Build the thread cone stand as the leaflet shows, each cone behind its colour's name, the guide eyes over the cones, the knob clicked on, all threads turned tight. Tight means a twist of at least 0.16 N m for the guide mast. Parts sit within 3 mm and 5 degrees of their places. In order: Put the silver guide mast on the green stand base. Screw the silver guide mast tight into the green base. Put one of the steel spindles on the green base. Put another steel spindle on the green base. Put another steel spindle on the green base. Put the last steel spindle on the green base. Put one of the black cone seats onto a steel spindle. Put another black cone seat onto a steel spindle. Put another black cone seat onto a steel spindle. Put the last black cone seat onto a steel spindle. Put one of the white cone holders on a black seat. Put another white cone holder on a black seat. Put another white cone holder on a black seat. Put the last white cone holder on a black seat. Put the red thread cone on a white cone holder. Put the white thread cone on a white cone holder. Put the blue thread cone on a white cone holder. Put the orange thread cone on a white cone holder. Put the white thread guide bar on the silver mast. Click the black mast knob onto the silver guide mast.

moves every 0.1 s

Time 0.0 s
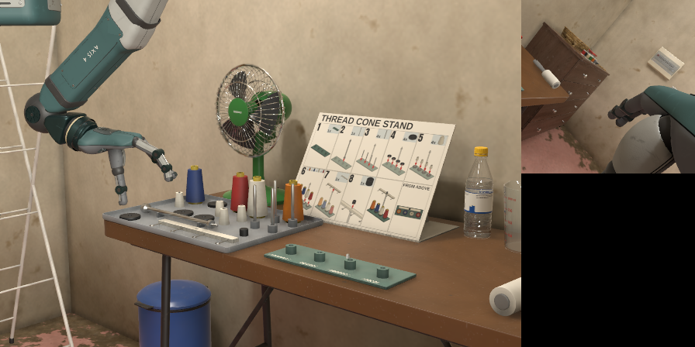C511 R449569583545588484579452462096t515488623i521606624m504606625e458473575

hold
B500500496
B500500485
B500500470
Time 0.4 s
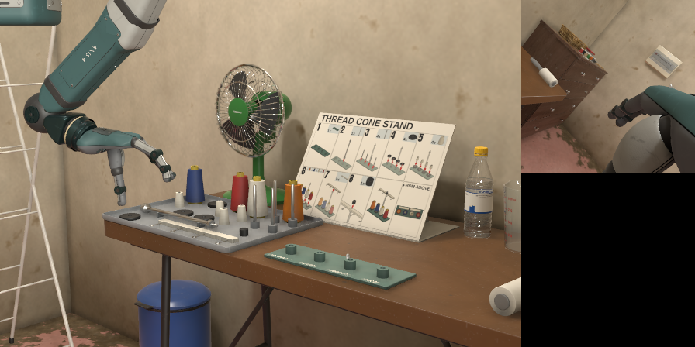C511 R449569582545588483579452461096t515488623i521606624m504606625e458473573

B500500455
R500500499 B500500443
B500500434
B500500428
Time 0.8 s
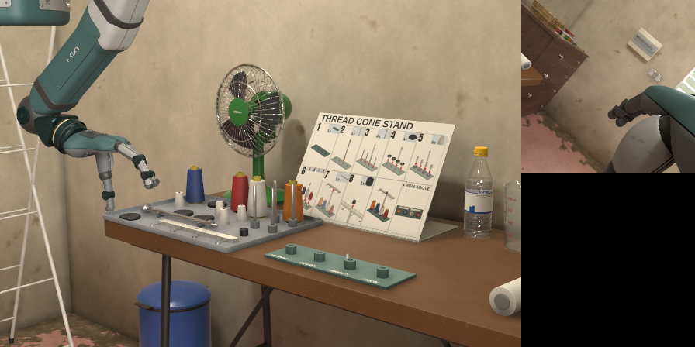C511 R443569568541588475570452447096t515488623i521606624m504606625e452473560

B500500424
B500500424
B500500428
B500500436
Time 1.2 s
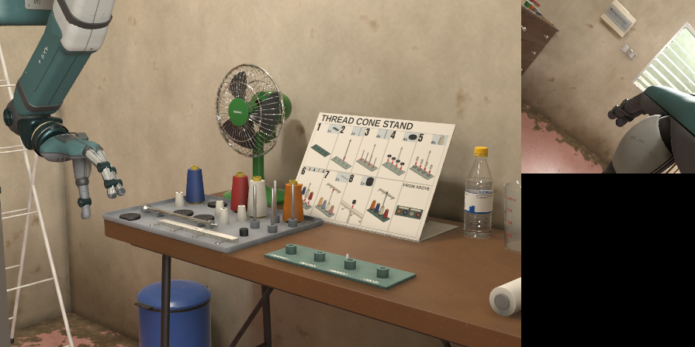C511 R434569552535588467557452433096t515488623i521606624m504606625e440473543

B500500446
B500500458
B500500472
B501500487
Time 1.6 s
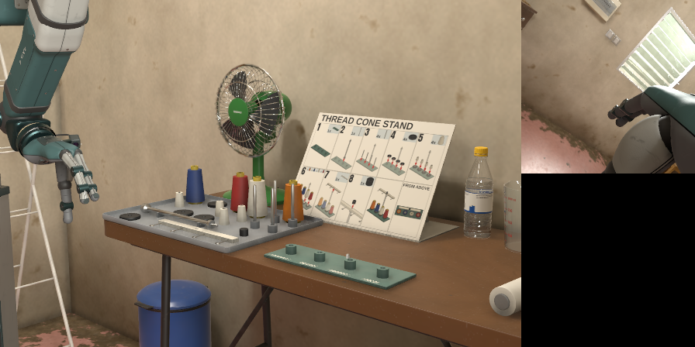C511 R428569546531588464550452428096t515488623i521606624m504606625e432473534

R500500501 B507500497
B519500501
B534500501
B547500501
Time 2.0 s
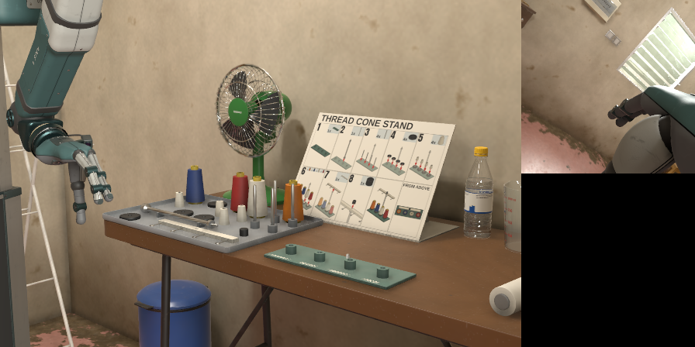C511 R436569542531588464550452428096t515488623i521606624m504606625e438473531

B556500501
B561500501
B562500500
B558500500
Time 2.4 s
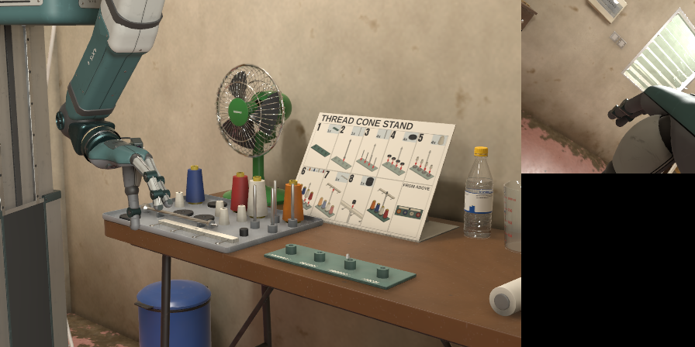C511 R460569533531588464550452428096t515488623i521606624m504606625e461473523

B551500500
B540500500
B526500500
B512500501
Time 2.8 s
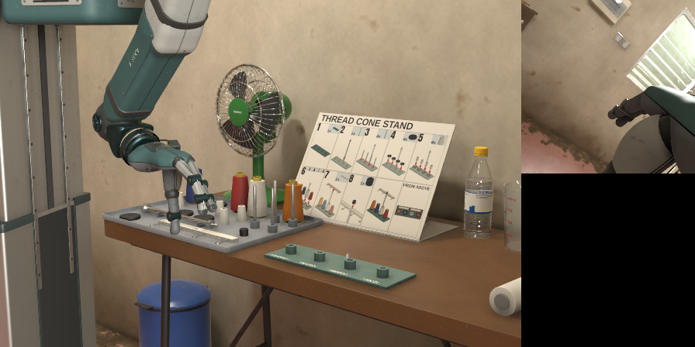C511 R475569528531588464550453428096t515488623i521606624m504606625e477473516

B503500508
B499500520
B499500536
B500500550
